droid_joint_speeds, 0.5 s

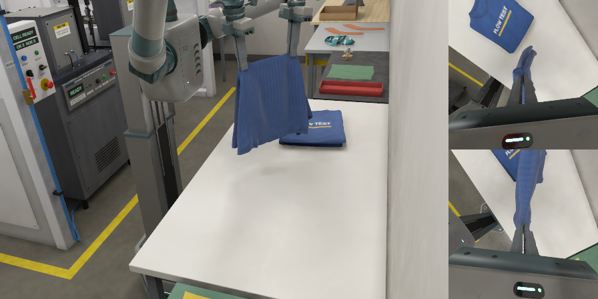R joints 151 34 -118 133 -48 65 28, 377 -125 1254, 7 8 -99, 78 -63 0, 4. L joints 109 24 -80 101 -64 99 -46, 515 43 1255, -7 -8 -99, 78 -63 -1, 7. Torso joints 771. Base. Camera 794 -1426 1687, -32 81 -49, 94 33 -7

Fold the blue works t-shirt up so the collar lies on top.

[0.03, -0.08, 0.07, 0.06, 0.03, -0.05, 0.45, 1.00, -0.03, -0.08, 0.03, -0.10, -0.01, 0.07, -0.33, 0.95, 0.000, 0.000, 0.000, 0.000]
